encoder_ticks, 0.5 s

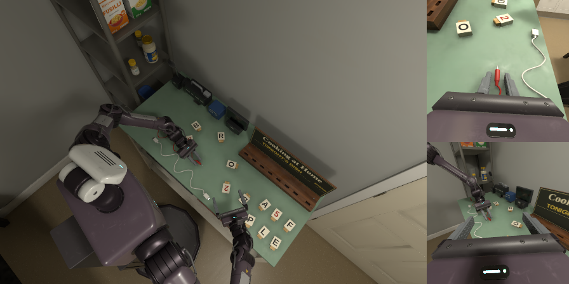R joints -4 73 -42 111 -4 34 -143, 397 -145 229, 38 91 -19, 92 -38 4, 110. L joints 30 46 -70 73 -35 20 -162, 437 140 15, 13 -74 -66, -98 -17 0, 28. Torso joints 931. Base. Camera 170 -288 1389, 27 31 -91, 78 -63 2
2004,2874,1567,3310,2006,2431,418,110,2388,2571,1253,2873,1655,2270,203,28,931,0,0,2048

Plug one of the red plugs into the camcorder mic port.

2010,2870,1567,3305,2000,2432,419,110,2391,2558,1248,2854,1656,2273,199,28,930,0,0,2048
